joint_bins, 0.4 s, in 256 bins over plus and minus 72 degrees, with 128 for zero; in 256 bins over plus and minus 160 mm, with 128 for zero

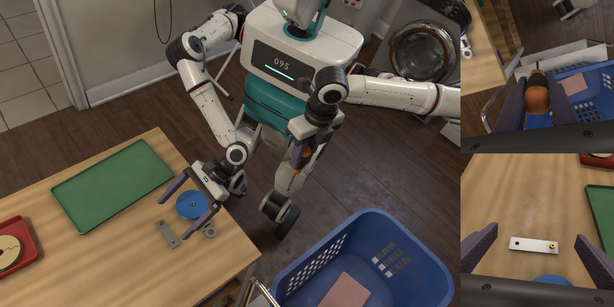R joints 105 -6 -127 83 -121 73 121, 615 -16 82, 74 -25 -62, -32 -95 0, 120. L joints 143 45 -116 114 -52 91 125, 360 201 274, 0 1 -100, -91 42 0, 29. Torso joints 335. Base. Camera 945 313 999, -53 -29 -79, -58 81 9

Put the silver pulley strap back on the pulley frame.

116 131 129 120 116 125 124 233 128 128 128 128 128 128 128 0 129 128 128 128
